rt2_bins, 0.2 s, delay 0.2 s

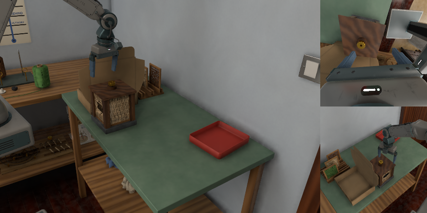R 530 -46 280, -6 12 -99, -99 -14 4, 110. Base. Camera -103 -1062 720, 62 64 -46, 73 -68 3

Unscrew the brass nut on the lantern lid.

0 133 133 130 121 125 136 0 128 128 128
